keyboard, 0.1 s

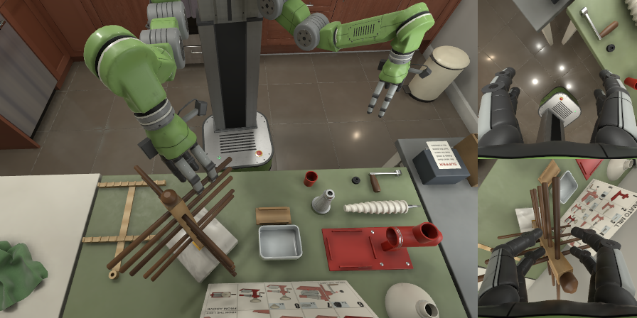R -100 465 228, 28 92 -27, 67 -39 -63, 44, tips 18 -30 147, 18 29 147, -18 29 147, -18 -29 147. L 486 644 607, 14 98 -14, -63 -2 -78, 126, tips 18 74 147, 18 -74 147, -18 -74 147, -18 74 147. Base. Camera 854, -2 86 50, 100 2 0

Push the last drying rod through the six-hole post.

R> d6 r9 w15 z6
